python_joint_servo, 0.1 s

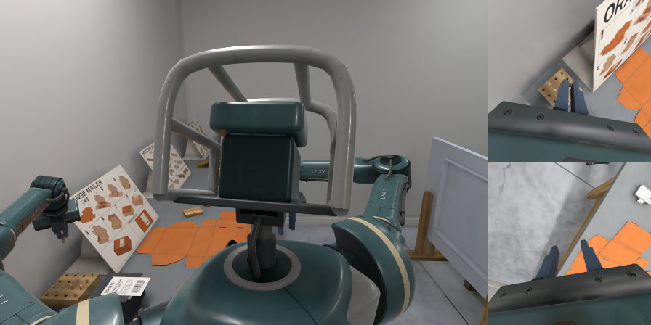R joints 121 59 -124 95 -75 83 22, 471 -349 149, 0 -1 -100, -15 99 -1, 41. L joints 99 35 -93 57 -98 69 -152, 701 301 202, 50 3 -87, 7 -100 1, 6. Torso joints 355. Base. Camera -272 175 656, 85 -43 -29, -46 -89 -3
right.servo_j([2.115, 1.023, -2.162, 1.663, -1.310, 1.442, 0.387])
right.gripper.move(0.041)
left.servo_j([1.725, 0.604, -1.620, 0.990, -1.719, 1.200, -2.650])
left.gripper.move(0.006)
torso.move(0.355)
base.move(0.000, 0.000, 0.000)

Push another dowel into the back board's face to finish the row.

right.servo_j([2.114, 1.024, -2.162, 1.662, -1.310, 1.442, 0.385])
left.servo_j([1.726, 0.603, -1.620, 0.991, -1.719, 1.201, -2.649])
left.gripper.move(0.000)
base.move(-0.023, -0.025, 0.015)
